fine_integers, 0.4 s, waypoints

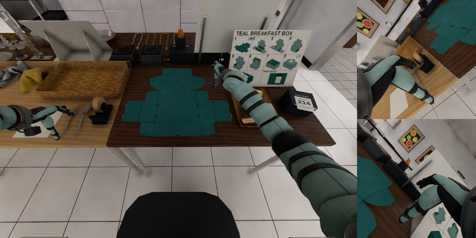R 735 -185 909, 55 7 -83, 82 14 55, 81, tips 13 -10 103, 18 89 104, 3 90 105. L 388 405 957, 0 0 -100, -100 0 0, 81, tips 13 10 103, 18 -89 104, 3 -90 105. Base. Head 0 47. Camera 140 1 1350, 57 0 -82, 0 -100 0
73538,-18523,90938,17356,20530,5994,8060,1267,-1047,10326,1780,8915,10421,345,8974,10523,38795,40476,95731,22188,-22197,15,8060,1267,1036,10330,1784,-8901,10427,346,-8950,10525,0,0,0,2,8273

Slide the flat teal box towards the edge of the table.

73412,-19324,90345,17865,20421,5851,8060,1258,-1031,10331,1785,8896,10429,337,8961,10529,52209,32903,95638,22620,-23749,2741,8060,1267,1036,10330,1784,-8901,10427,346,-8951,10526,0,2,0,4,8273
